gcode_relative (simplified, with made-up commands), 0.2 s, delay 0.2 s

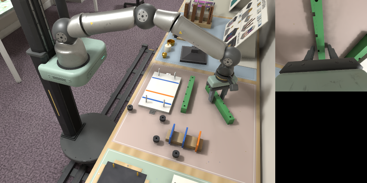R 753 6 21, 0 0 -100, -85 -53 0, 45. Camera 661 -758 754, -25 66 -71, 94 33 -2

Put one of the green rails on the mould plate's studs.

G91 G1 X0.0 Y-0.1 Z1.6 A0.0 B0.0 C0.0 S0.0
